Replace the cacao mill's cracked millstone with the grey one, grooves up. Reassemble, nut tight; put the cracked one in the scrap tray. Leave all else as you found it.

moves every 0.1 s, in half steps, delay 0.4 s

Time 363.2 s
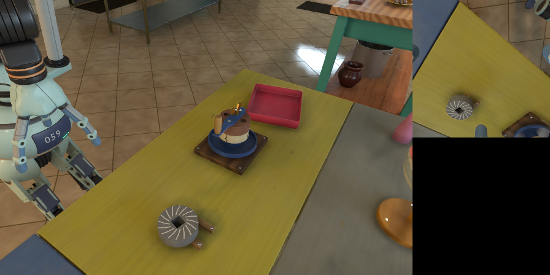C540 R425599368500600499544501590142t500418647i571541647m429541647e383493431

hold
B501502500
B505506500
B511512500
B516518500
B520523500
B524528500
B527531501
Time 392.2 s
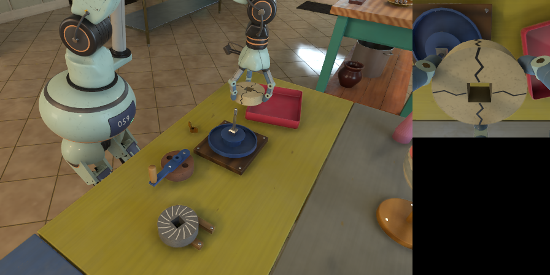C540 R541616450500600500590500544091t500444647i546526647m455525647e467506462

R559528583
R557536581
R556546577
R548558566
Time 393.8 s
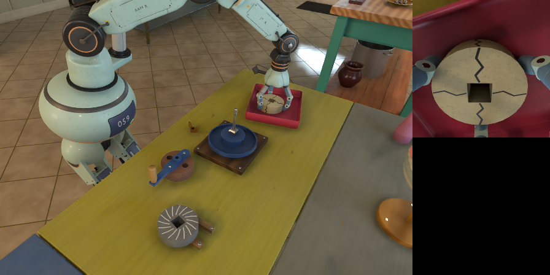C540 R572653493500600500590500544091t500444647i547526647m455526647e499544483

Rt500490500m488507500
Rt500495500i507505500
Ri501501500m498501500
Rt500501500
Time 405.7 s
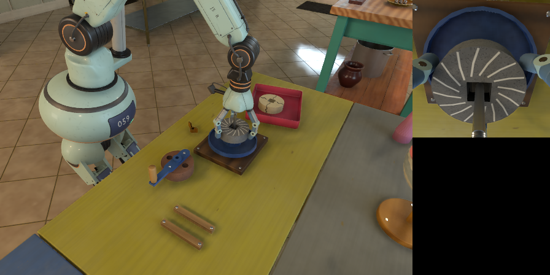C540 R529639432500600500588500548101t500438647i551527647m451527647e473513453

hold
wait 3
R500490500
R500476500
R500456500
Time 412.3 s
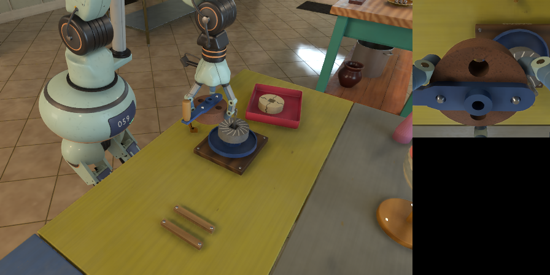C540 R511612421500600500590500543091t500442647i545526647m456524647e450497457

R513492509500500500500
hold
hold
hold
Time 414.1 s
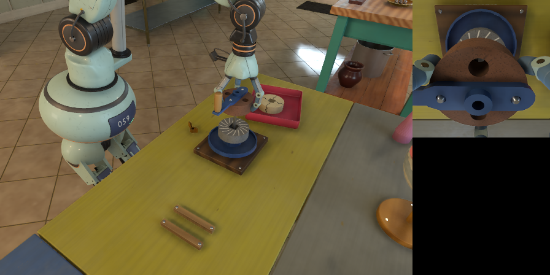C540 R528613432500600500590500544091t500442647i546526646m456525647e460502458

hold
hold
R500494502
hold
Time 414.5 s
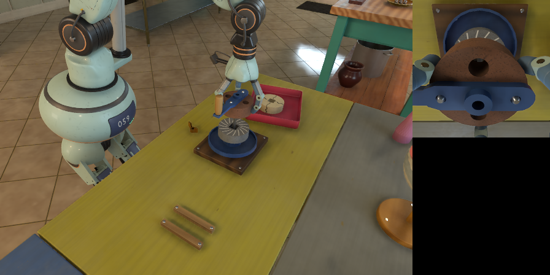C540 R529616432500600500590500544091t500442647i546526646m456525647e462503457

hold
R498494500
R498502500
R498512500
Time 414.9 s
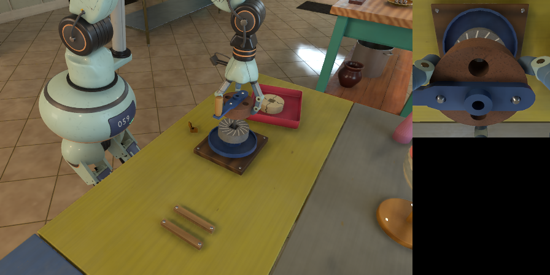C540 R529616432500600500590500544091t500442647i546526646m456525647e462503457

R500522500
R500528500
R498532500
R498532500
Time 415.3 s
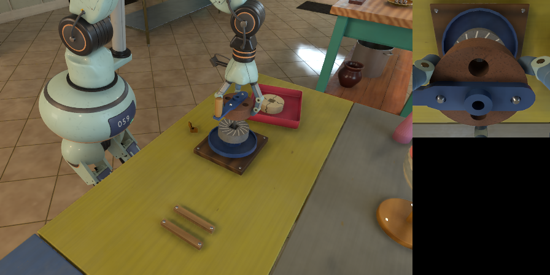C540 R529618432500600500590500544091t500442647i546526646m456525647e462504457

R500528500
R500522500
R498514500
R498514502t500519499i473484494m526487494
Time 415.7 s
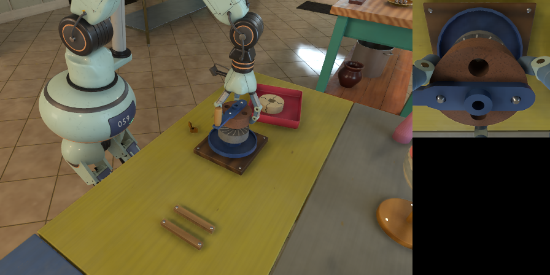C540 R529626432500600500590500544091t500442647i546526646m456525647e466506456

Rt500507500i491494499m509495499
Rt500499500i501501500m499501500
Rt500497500i502501500m497501500
Rt500495500i504502500m496502500
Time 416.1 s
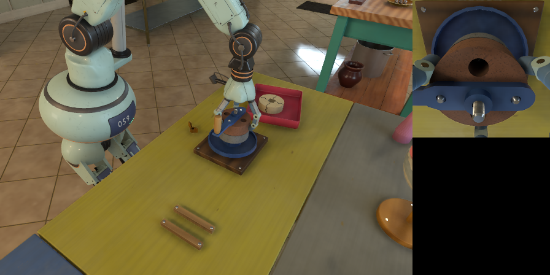C540 R529632432500600500590500544091t500442647i546526646m456525647e469509454

Rt500486500i513508500m484509500
Rt500491500i512507500m486508500
Rt500497500i507504500m491506500
Rm498502500
hold
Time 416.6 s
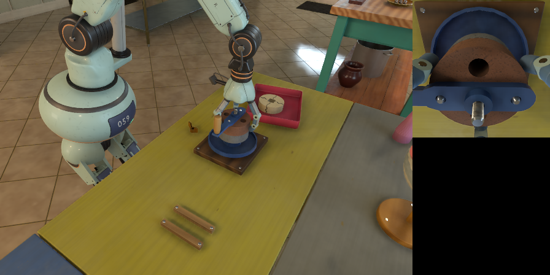C540 R529632432500600500590500544098t500439647i549528646m453526646e469509454

hold
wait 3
R500490500
R500476500
R500458500
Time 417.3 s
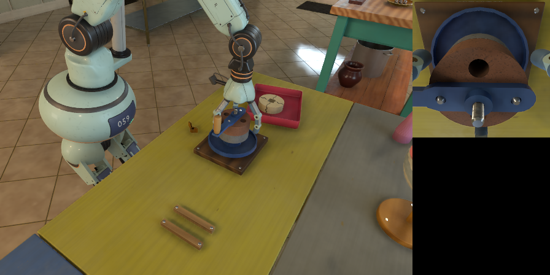C540 R529632432500600500590500544121t500432647i559534647m440534647e470509454

R498444500
R485434509
R468432519
R445454535500496500500
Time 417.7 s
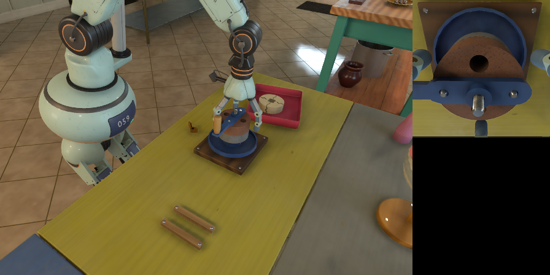C540 R529629432500600500590500544121t500432647i559534647m440534647e468508455

R424480548500494500500t500506500i495497500m504497500
R413498555500490502500t500512500i490494500m510494500
R411508557500488502500t500511500i490494500
R417532551502488502500t500507500i490494500m510495500
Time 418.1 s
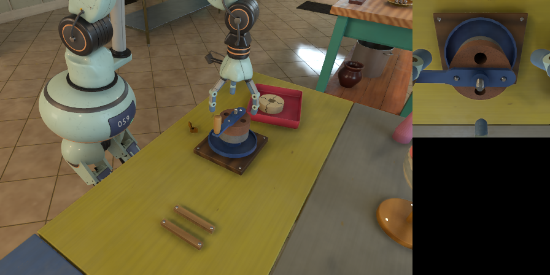C540 R524615435501600500590500544121t500432647i559534647m440534647e460501458

R430554542502488500500t500504500i490494500m510495500
R449578532500490500500t500504500i490494500m510494500
R468592521500494502500t500506500i489494500m510494500
R485592511t500507500i489494500m510494500
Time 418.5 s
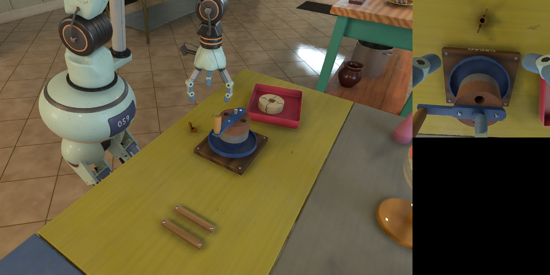C540 R506615447501600499586500551100t500443647i550528647m449529647e446493465

R494584503t500508500i489494500m510494500
R498558500t500511500i489494500m511494500
R498534500t500512500i495497500m510494500
R498516502t500513500i495497500m505497500
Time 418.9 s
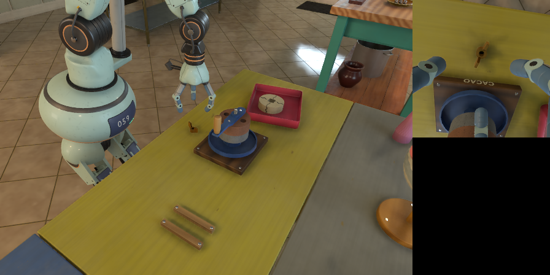C540 R496633453500600500583500556077t500449647i538521647m461523647e449495465

Rt500506499i498499499m502499499
R500500500t500507497i489494496m511494496
Rt500505500i499500500m501499500
Rt500508498i491495497m509495497
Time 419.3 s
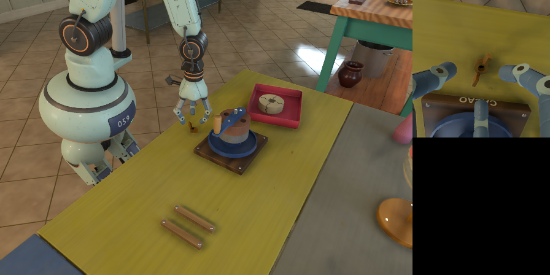C540 R495644454499600500583501556051t500462647i527516647m473516647e461501462

Rt500516495i482490491m518489491
R502500500t500499501i504502501m496502501
Ri510506504
hold
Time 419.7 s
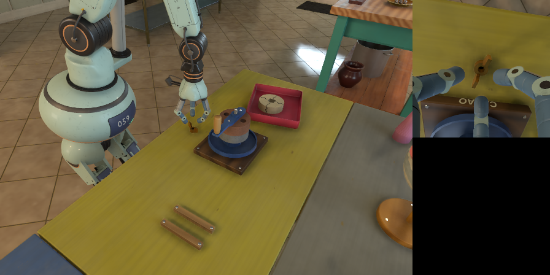C540 R495644454500600500583500556036t500471646i521513645m479512645e461502461

hold
hold
hold
R500508500500496500500
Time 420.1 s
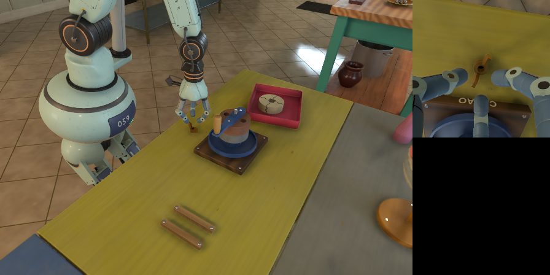C540 R495644454500600500583500556035t500473646i521512645m479512645e461502461

R500516498500492500500
R500528498
R500536498500496498500
R500536500
R500530500
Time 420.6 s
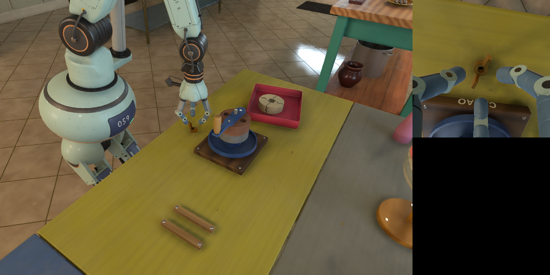C540 R495646454500600500582500557041t500471647i524514646m475514646e462502461

R500522500
R500516500
hold
hold
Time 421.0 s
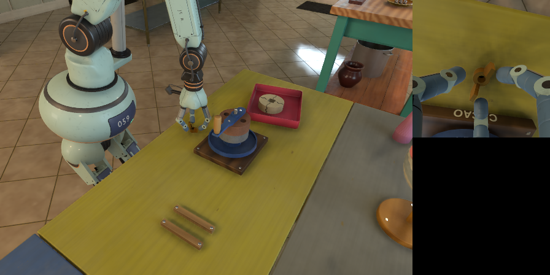C540 R495653453500600500580500560041t500471647i524514646m475514646e468507459

R500500500
Rt500512500i490494500m510495500
hold
Rt500513500i490494500m510494500
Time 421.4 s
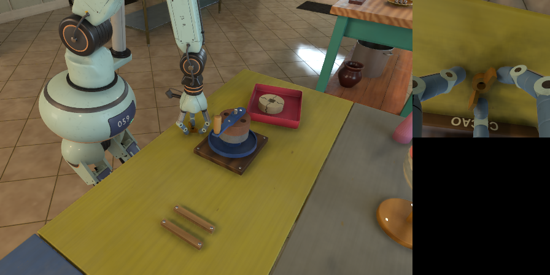C540 R495655453500600500580500560041t500471647i524514646m475514646e471509459

Rt500506500i494496500m509495500
Rt500500499i501500500m502499500
Rt500504497i496496497m502498498
Rt500508496i491494495m505496496
Rm506496496
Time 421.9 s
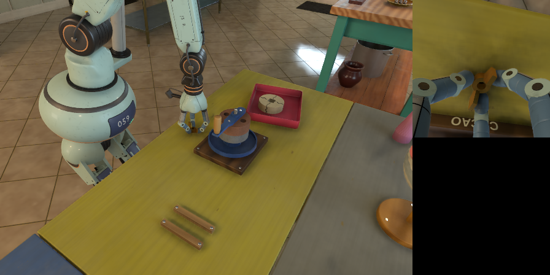C540 R495655453500600500580500560021t500482647i516510647m484510647e471509459

Ri492494496
Ri493494496
hold
Ri493493496
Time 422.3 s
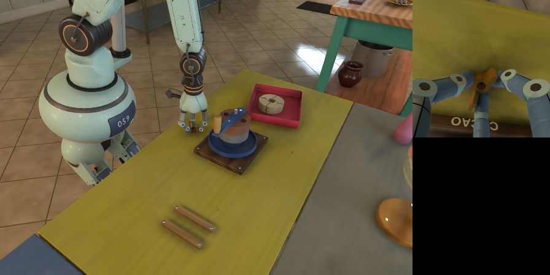C540 R495655453500600500580500560017t500483646i515509646m486508646e471509459

hold
R500494500
R500482500
R500460500
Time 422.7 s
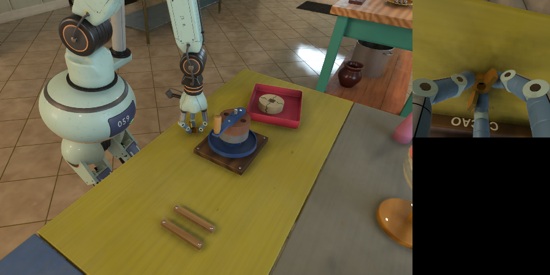C540 R495655453500600500580500560017t500483646i514509646m487508646e471509459

R500434500
R500414500
R504400498
R513396493
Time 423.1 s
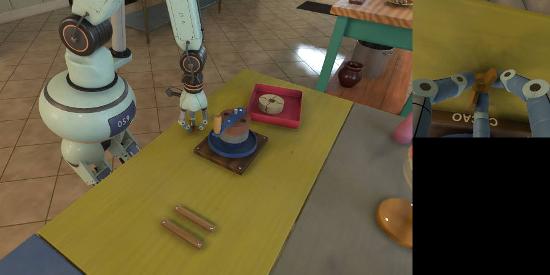C540 R495653453500600500580500560017t500483647i514509646m487508646e469508459

R523398486i494493496m504496498
R540410473
R562430459500498502500
R579454449
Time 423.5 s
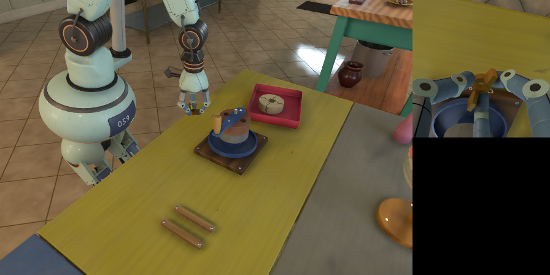C540 R496633453501600500580500560017t500483647i514509646m487508646e454497463

R589482443
R587498445
R579504451
R564504459500500498500
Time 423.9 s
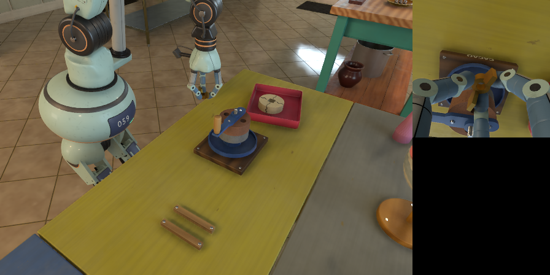C540 R506616446500600500580500560017t500483647i514509646m487508646e444493465

R540502473
R521500486
R508500495
hold
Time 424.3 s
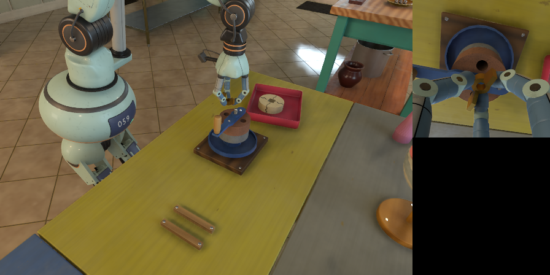C540 R524615435499600500580500560017t500483647i514509646m487508646e457500460

hold
Ri494492496m504497498
R500502500
R500506500
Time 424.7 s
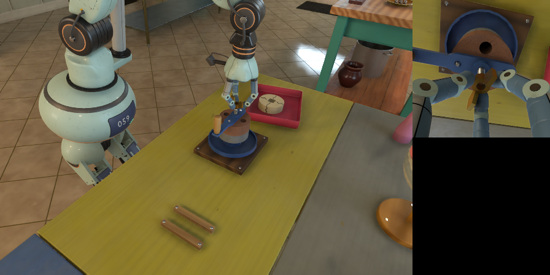C540 R528615432500600500580500560017t500483647i514508646m487508646e461503457

R500510502
R500510502
R500510500
R500510500
R500510500
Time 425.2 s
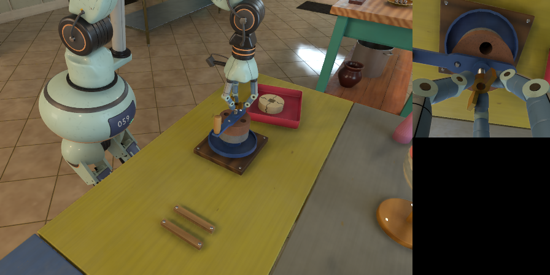C540 R528616432500600500580500560017t500483647i514508646m487508646e461503457

R500510500
R500510500
R500510500m503496498
R500508500
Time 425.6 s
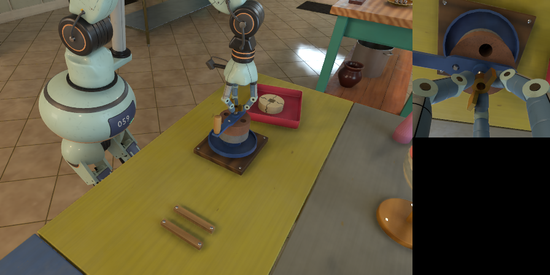C540 R528618432500600500580500560017t500483647i514508646m487508646e462504457

hold
hold
R500500500
hold
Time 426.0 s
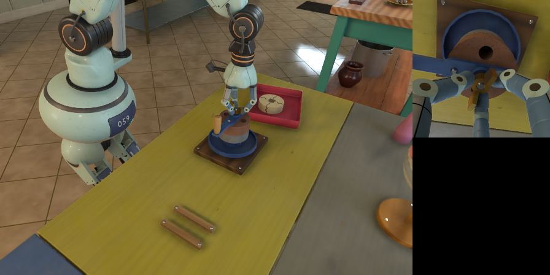C540 R528620432500600500580500560017t500483647i515508646m487508646e463504457

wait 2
R500500500
hold
Rt501508496m502496498
hold
R500500500500506500500
R500502500500534500500t501510496i493492496m503495498
R500502500500562500500t501512494i491491494m506493496
R500502500500580500500i490491494m507493496
R500504500500586500500t500508497i493493496m505495498
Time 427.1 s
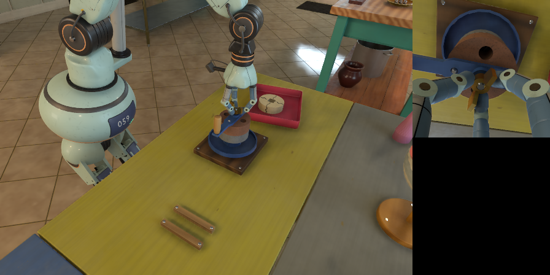C540 R528620432500600500580500560017t500483646i514508646m486508646e463504457

R500502500500570500500t500502499i498498499m501499499
R500502500500546500500t500499500i501501500m498501500
R500502500500524500500t500497500i503502500m497502500
R502502500t500495500i505503500m495502500
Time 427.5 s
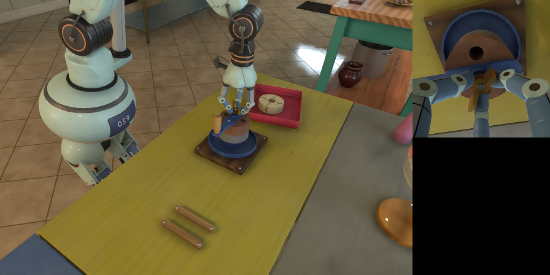C540 R528620432500600500599500516016t500483646i514507646m487508645e463504457

R506500503t500481500i516510501m482509501
R510498505t500475500i522513501m474513501
R517494508m481510500
R523494508t500491500
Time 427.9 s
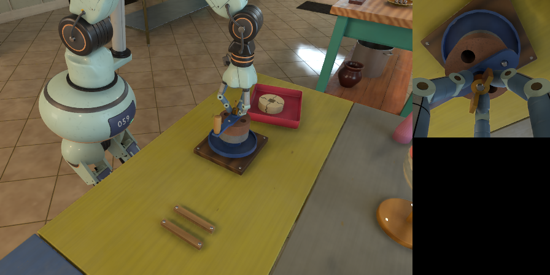C540 R528620432500600500599500486021t500480647i516509646m485510646e463504456

R523494508m497502500
R525496510
R535496515500496500500
R545500516500490500500
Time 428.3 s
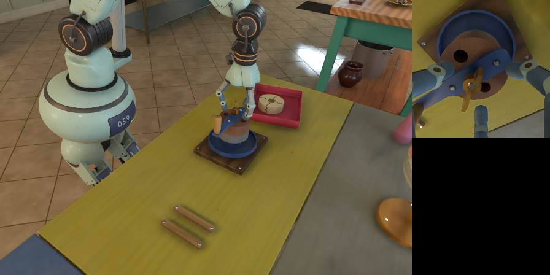C540 R531620433500600500599500486070t500456647i537521647m463521646e464505457

R550502500500482500500
R546500482500476500500
R525500464500474500500t500504499
R498502456500476498500
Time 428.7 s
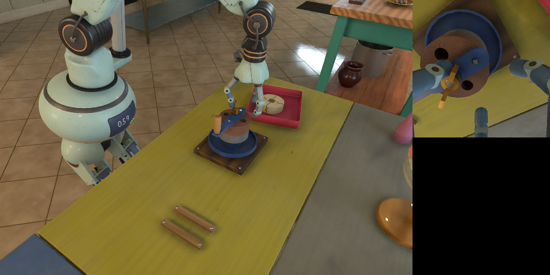C540 R538619436500600500599500489075t500454647i539522647m461523647e468507457

R467502465500476498500
R447500485500474500500
R442500515500474500500
R452500542500474500500
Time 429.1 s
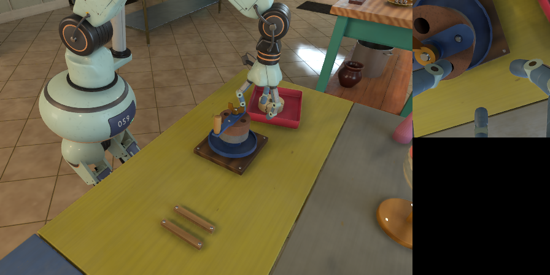C540 R545619431500600500600500506074t500455647i539522647m461523647e474512456

R475500560500474500500t500497501
R502500564500476500500
R530500553500476500500
R548502530500476500500
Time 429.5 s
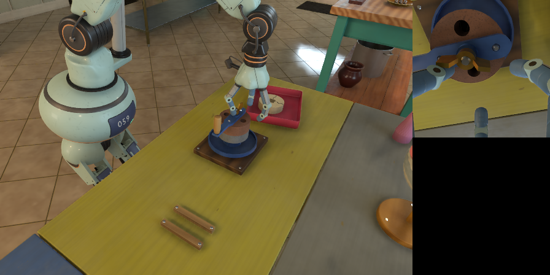C540 R535619431500600500597500524072t500458646i539522647m461523647e468508455

R550502500502476500500
R540502475502476500500
R516500457500474500500t500503499
R486500453500474500500t500502499
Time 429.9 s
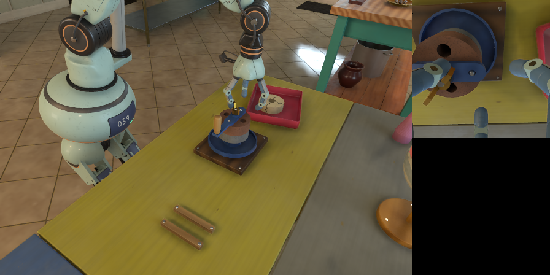C540 R537619442500600500591500542076t500452647i539522647m461523647e467506460

R459502468500474500500
R447502487500478500500
R464500499500486500500
R488500501500496500500t500497501
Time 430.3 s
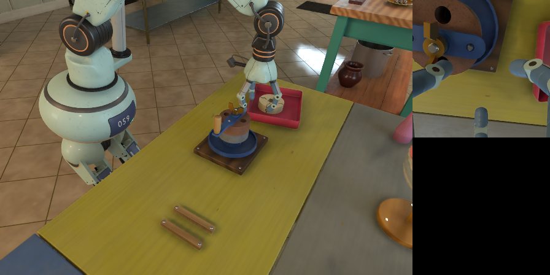C540 R543619437500600500581500559073t500457646i539522647m461523647e472510458

hold
R500500500t500497501
R496500504
R480500518
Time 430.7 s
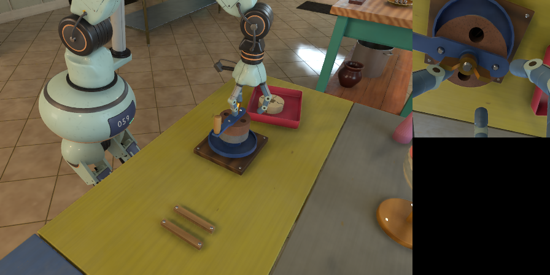C540 R535620434500600500572500569073t500457646i539522647m461523647e467507457

R471500536500498500500t500499500
R482498551
R507500553
R537500537500498500500t500502500
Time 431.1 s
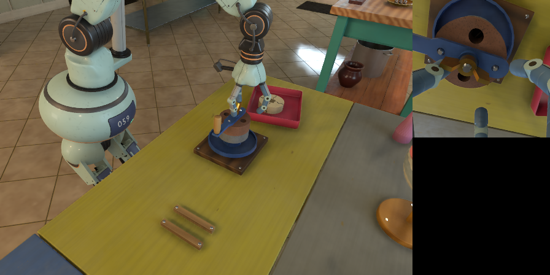C540 R534620435500600500573500569074t500454647i539522647m461523647e467507457

R553500515t500503499
R550502484t500505499
R537502463t500505499
R516500457500498498500
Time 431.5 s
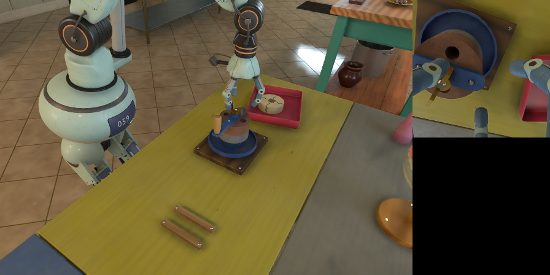C540 R532620445500600500572500570077t500451647i539522647m461523647e465504461

R503500462500496500500t500501500
R514500473
R520502476t500498501
R485502463t500498501
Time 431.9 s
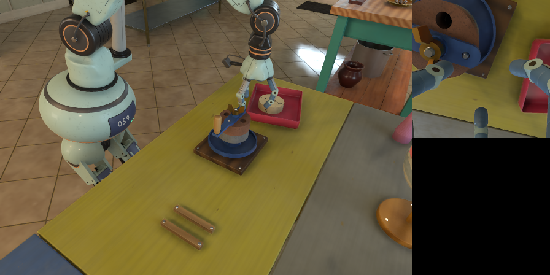C540 R541620441500600500571500570073t500457646i539522647m461523647e471509460

R443500459500500498500t500507500i493497500m506496500
R419504481t500512500i489494500m510494500
R423508509t500512500i489494500m511494500
R457506514t500512500i489494500m511494500
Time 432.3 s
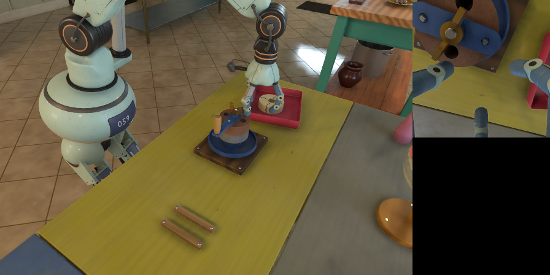C540 R544620434499600500570501571073t500457647i539522647m461523647e473512457

R488502505t500512500i489494500m511494500
Rt500511500i489493500m511494500
Rt500510500i488493500m511494500
Rt500511500i489493499m511494500
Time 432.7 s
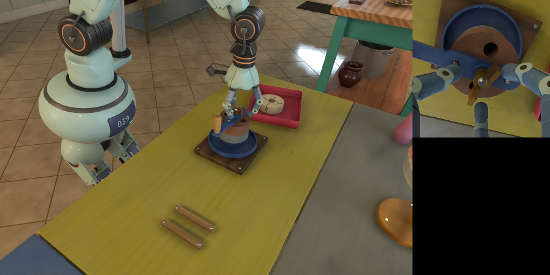C540 R528621432501600500570500571050t500469647i529517647m470517647e465505456

Rt500505500i493496499m505497500
Rt500500499i494495498m505497499
Rt500507497i492493496m506496497
Rt500513494i485489491m514492492
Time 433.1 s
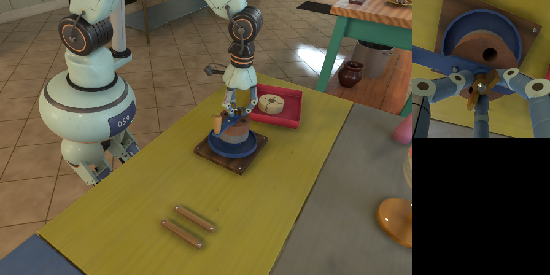C540 R528621432500600500570500571022t500482647i517511648m483510647e464505456

Rt500519491i479485486m520488487
Ri478485485m520488487
hold
Rt500513494i484488490m514492492
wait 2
R500500500500544500500
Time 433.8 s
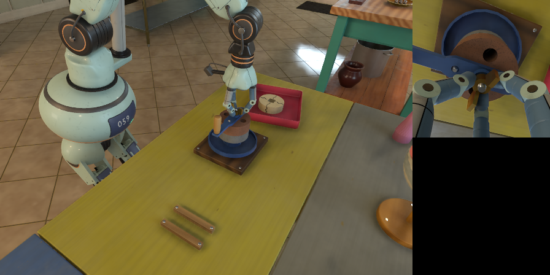C540 R528621432500600500570500571015t500485647i513510648m487508647e464505456

R500500500500588500500
R500500500500606500500
R500500502500608500500m512490492
R500500502500608500500
R500500500500608502500t500514493i482492490m511487492
R500500500500606502500i482495491m510485492
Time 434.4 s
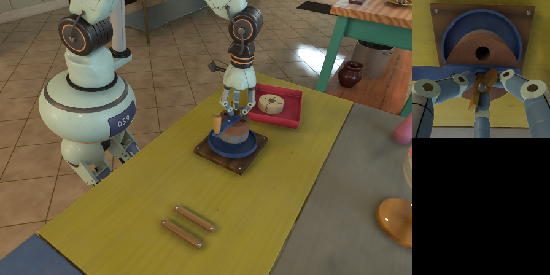C540 R528621432500600500593500537015t500484647i514508648m488509647e464505456

R500500500498606500500t500515493i480495490m510483491
R500500500498592500500t500516492i478495489m512482490
R500500500500578500500t500518491i477494487m514480488
R500498498500572500500t500519490i476494486m514478487
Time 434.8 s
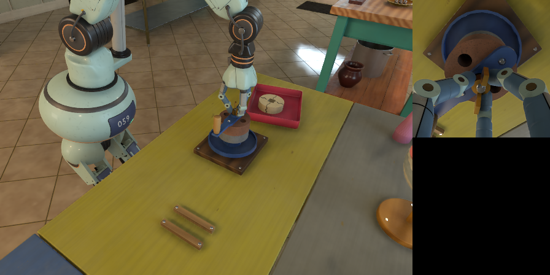C540 R528621432500600500591500459015t500484647i515505647m490511646e464505456

R498498498500572500500t501518490i476495487m513476487
R498498500498572500500m511475487
R498498502498568500500t501520490i479493489m507474489
R496498504500552500500i481495490
